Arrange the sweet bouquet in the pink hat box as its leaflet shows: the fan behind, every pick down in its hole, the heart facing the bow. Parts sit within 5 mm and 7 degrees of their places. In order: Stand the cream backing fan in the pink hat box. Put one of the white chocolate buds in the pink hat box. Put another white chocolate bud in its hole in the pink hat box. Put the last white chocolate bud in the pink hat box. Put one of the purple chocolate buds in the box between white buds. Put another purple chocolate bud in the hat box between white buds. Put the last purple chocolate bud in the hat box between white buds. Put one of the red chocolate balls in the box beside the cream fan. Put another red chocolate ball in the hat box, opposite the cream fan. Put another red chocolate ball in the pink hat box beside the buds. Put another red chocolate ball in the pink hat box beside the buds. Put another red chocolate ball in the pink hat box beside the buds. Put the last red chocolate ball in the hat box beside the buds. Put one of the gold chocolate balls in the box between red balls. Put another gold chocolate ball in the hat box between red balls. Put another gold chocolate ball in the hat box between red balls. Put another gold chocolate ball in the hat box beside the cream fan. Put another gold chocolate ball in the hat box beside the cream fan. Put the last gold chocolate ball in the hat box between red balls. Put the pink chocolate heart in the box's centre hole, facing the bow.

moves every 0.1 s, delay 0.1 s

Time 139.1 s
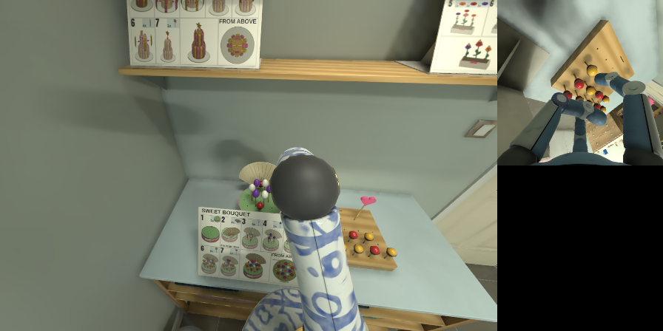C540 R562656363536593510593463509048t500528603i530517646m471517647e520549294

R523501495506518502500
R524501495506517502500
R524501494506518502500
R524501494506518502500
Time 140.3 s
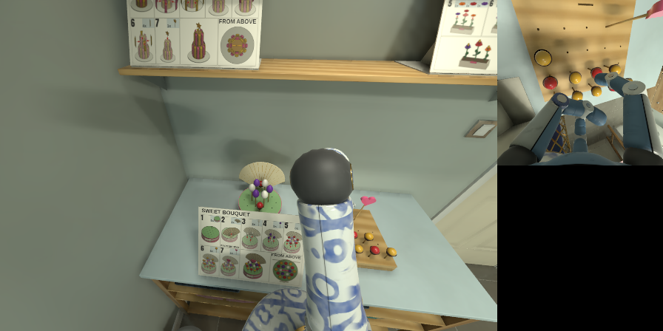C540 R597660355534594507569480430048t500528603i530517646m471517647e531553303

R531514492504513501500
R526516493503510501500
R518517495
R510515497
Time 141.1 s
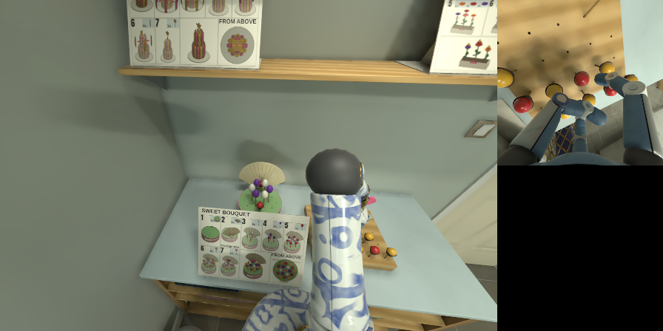C540 R609669352533594506558484420048t500528603i530517646m471517647e539557309

R501501500
R501508500
R503516500500500499500
R504522500
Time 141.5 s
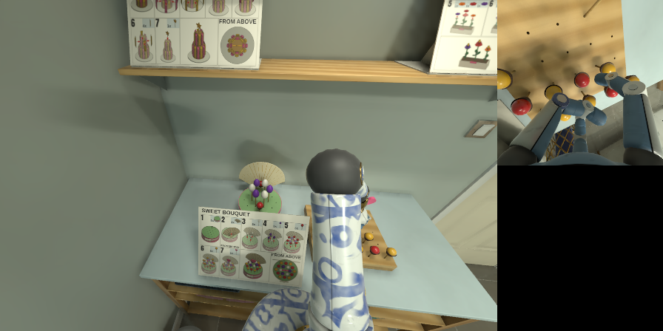C540 R609672352534594506558484420048t500528603i530517646m471517647e540559311

R504524500
R503520500
R502514501
R501508500
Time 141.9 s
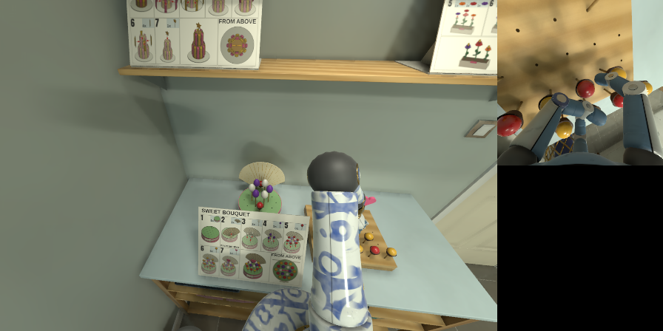C540 R611680352534594506558484420048t500528603i530517646m471517647e543563316

hold
hold
hold
Ri495498501m505497501
Ri496498501m504497501
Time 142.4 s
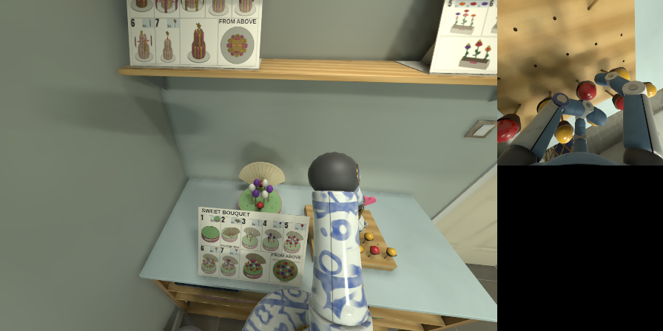C540 R611681352534594506558484420048t500528603i530517646m471517647e543564316

Ri496498501
Ri496498501m504498501
Ri496498501m504498501
Ri496498501m504498501
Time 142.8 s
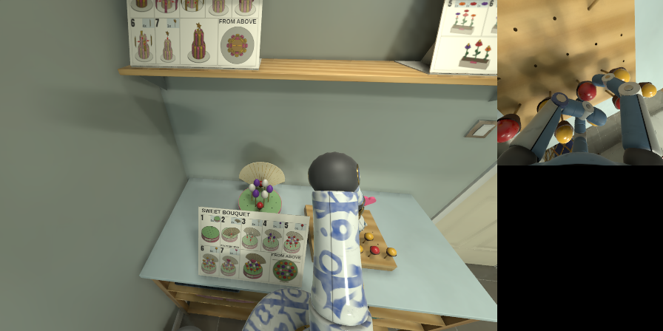C540 R611681352534594506558484420041t500528603i525514648m475514648e543564316

Ri496498501m504498501
Ri496498501m504498501
Ri496498501m504498501
Rm505497501
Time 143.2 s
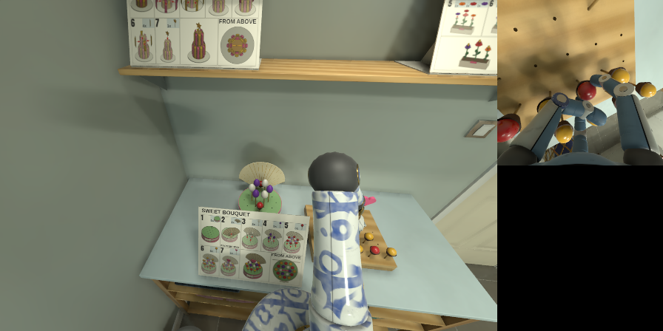C540 R611681352534594506558484420037t500528603i523513650m478513650e543564316

Ri494497500m506497500
hold
Rm505498498
hold
R501500500
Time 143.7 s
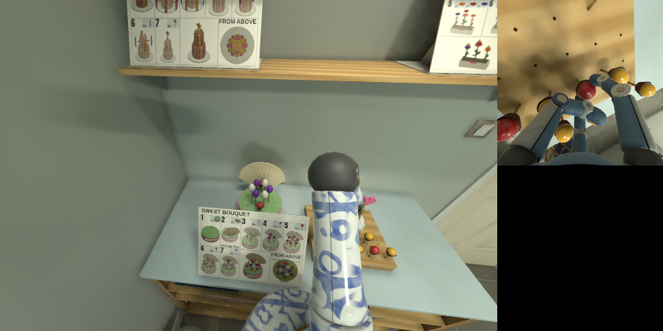C540 R611681352534594506558484420036t500528603i523512651m478512651e543564316

R501495499
R500488499
R500478500
R500470500
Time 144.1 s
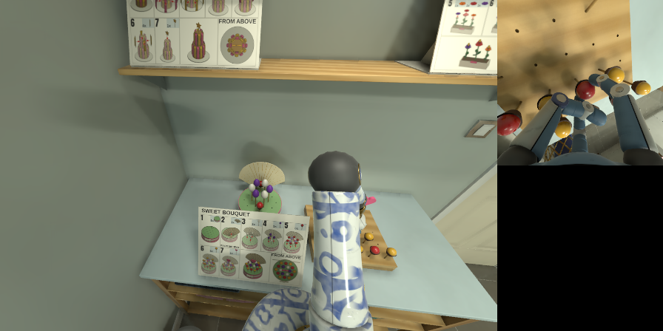C540 R611676352534594506558484420036t500528603i522511651m478511651e542561313

R500461500
R498456501
R493455504500499500500
R485457508
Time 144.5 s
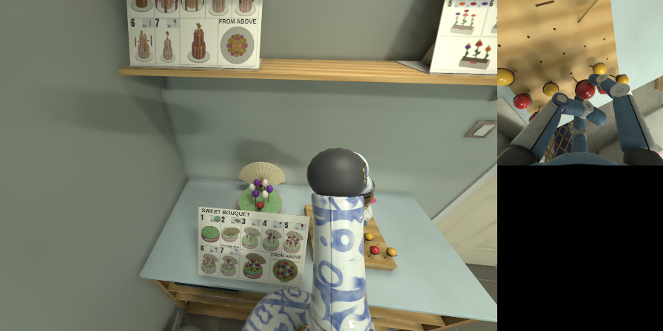C540 R610659352534594507559485420036t500528603i522511651m478511651e538553305

R474462514499498500500
R465467520499497500500
R459475523499497500500
R455479525500497500500
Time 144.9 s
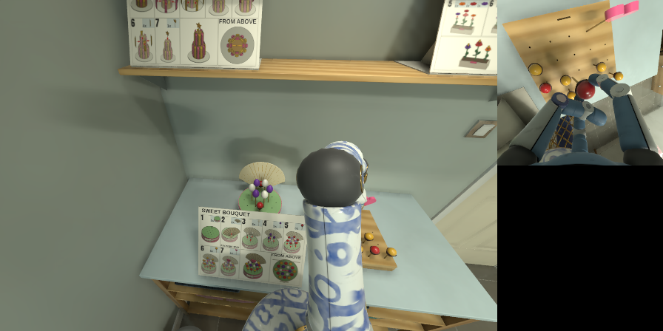C540 R597645360534594508561484423036t500528603i522511651m478511651e529550298

R453484525500496500500
R452487526500496500500
R453489526500496500500
R453489526500496501500
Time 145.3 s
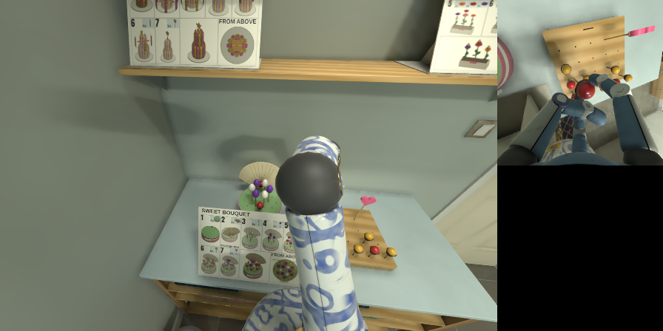C540 R577639370534594510565484426036t500528603i522511651m478511651e521551296

R452489525500495501500
R453489525500495500500
R452489526500495500500
R452490526500495501500
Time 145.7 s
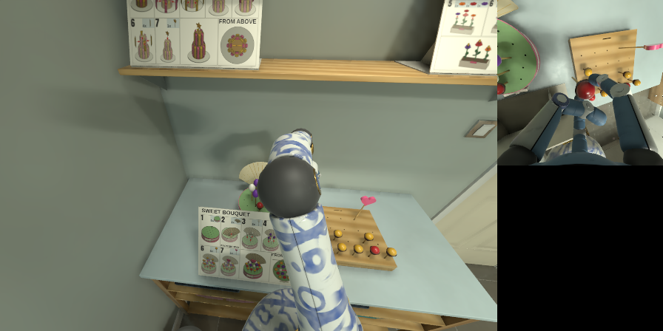C540 R557634381533594512570484431036t500528603i522511651m478511651e514554298

R452490526500495501500
R453489525500495500500
R453489526500495500500
R453489526500495501500
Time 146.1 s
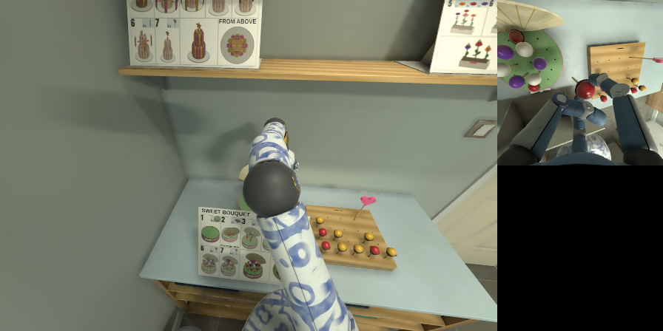C540 R537629392532594514575484436036t500528603i522511651m478511651e509560302

R453490525501496501500
R452491524502496501500
R451494524503496501500
R453498524504496501500
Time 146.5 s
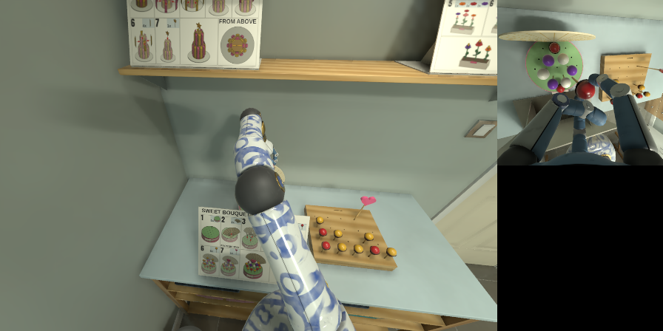C540 R516625402530594518579486440036t500528603i522511651m478511651e505570310

R457506522503496501500
R463514519502497501500
R474524514501498501500
R483531510501498501500
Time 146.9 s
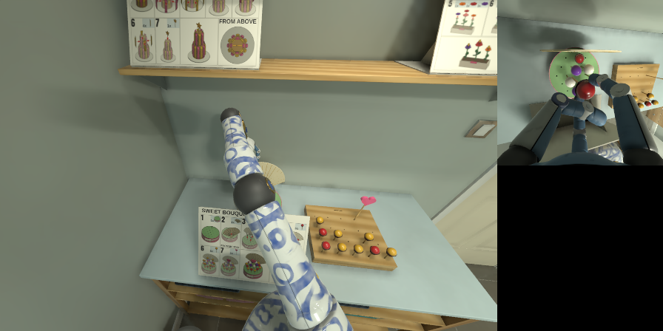C540 R501631409529593521581488443036t500528603i522511651m478511651e503583318

R492539506
R497543503499499500500
R499541503498500500500
R499535504497500499500
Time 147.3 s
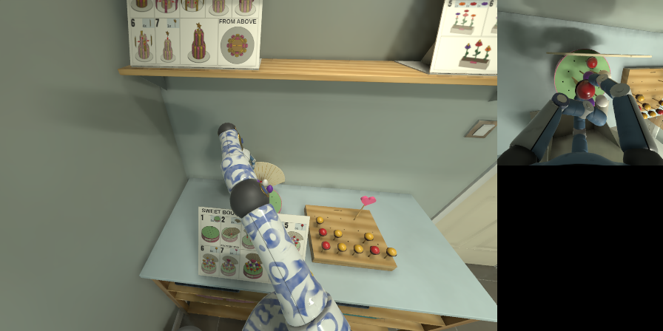C540 R498648411529594520582487444036t500528603i522511651m478511651e501589320

R500527503497500499500
R500519502
R500510500
hold
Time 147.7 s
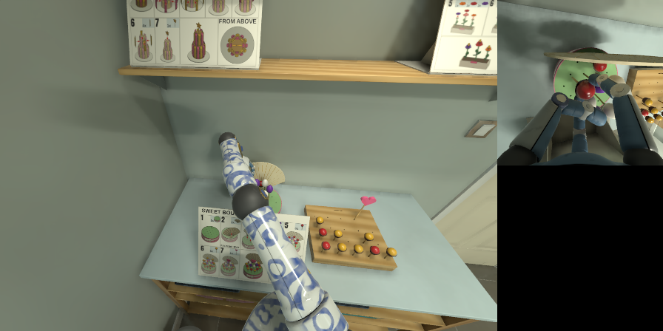C540 R498656412530594518582484445036t500528603i522511651m478511651e501596323

hold
hold
hold
R500502500
R501504501
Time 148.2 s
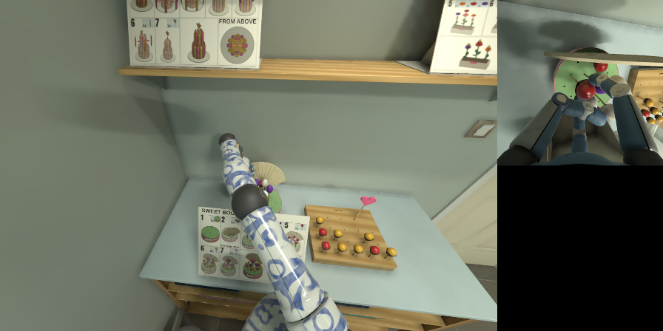C540 R498657412530594518582485445036t500528603i522511651m478511651e501595323

R501505501
R501505501
R501506501
R500506501
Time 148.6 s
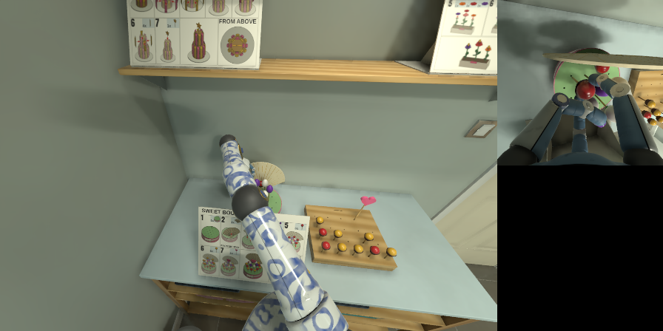C540 R498659413530594518582485445036t500528603i522511651m478511651e501597323

R500506500
R500506500
R500506500
R500505500
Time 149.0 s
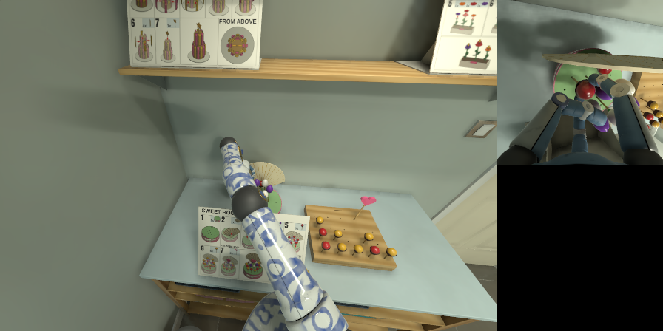C540 R498662413530594518582485445036t500528603i522511651m478511651e501598323

R500505499
R499505498502500499500
R499505498
R499505498502500499500
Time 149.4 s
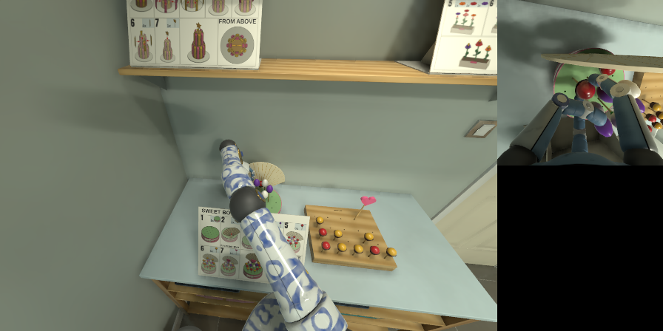C540 R498664412530593519582485444036t500528603i522511651m478511651e499597322

R499505498502500499500
R498505498502500498500
R499505498502500498500
R500506499
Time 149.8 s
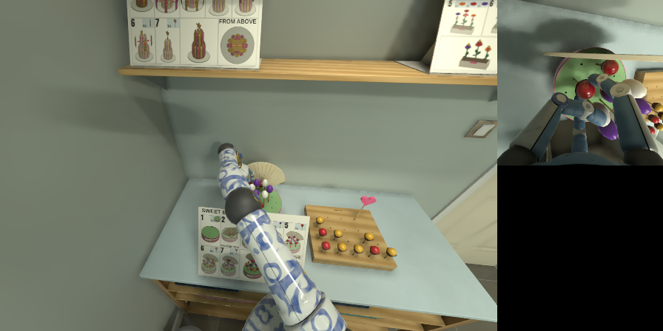C540 R498666412532592522581485444036t500528603i523511651m478511651e496596320

R500506499
R500506500
R500506500
R500505500
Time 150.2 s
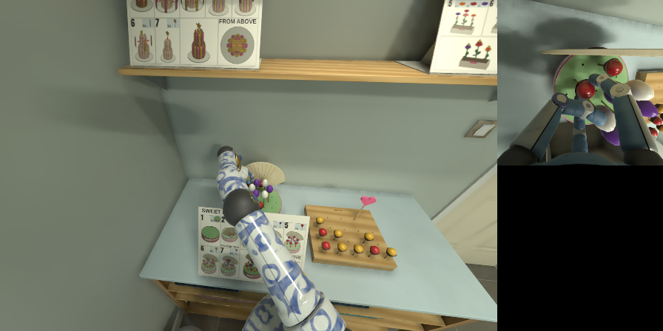C540 R498669412533592522581485444036t500528603i523511651m478511651e496597320

R500505499
R500505500
hold
hold
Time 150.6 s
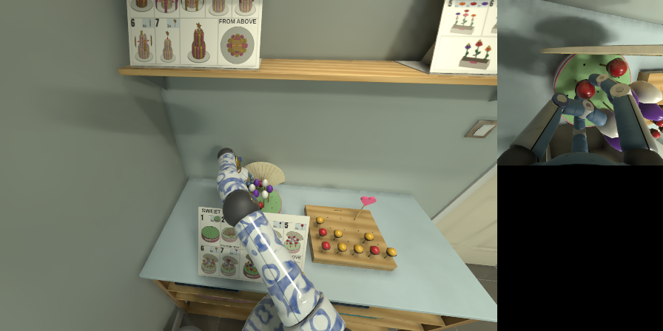C540 R497671411533592522581485444036t500528603i522511651m478511651e495598320

hold
Ri505503500m495503500
Ri506503500
Rm495503500
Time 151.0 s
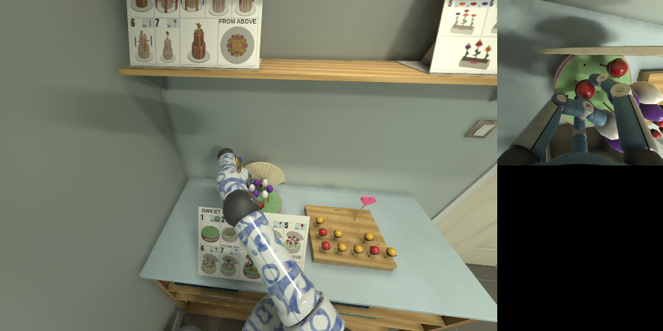C540 R497671412533592522581485444040t500528603i525512651m475512651e495598320

Ri504503499m495503499
Ri503503499m496503499
Ri503504499m497503499
Ri503503499m497503499
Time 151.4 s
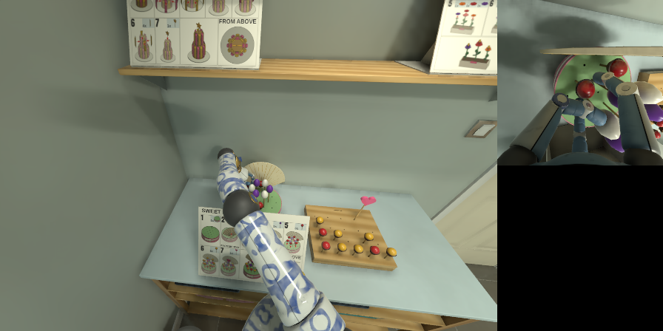C540 R497671412533592522581485444047t500528603i529516650m471516650e495598320

Ri503503499m498502499
Ri502502499m499502499
Ri501501499m500501499
Ri500500498m501500498
Ri499499498
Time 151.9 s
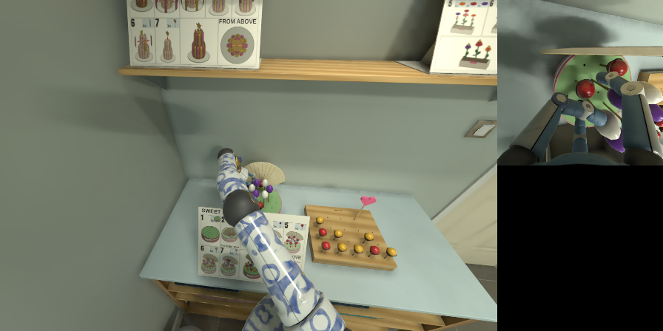C540 R497671412533592522581485444051t500528603i532518649m469518648e495598320

R500498499i498499499m501499499
R499492499i498499499
R498484498
R497474498498500500500
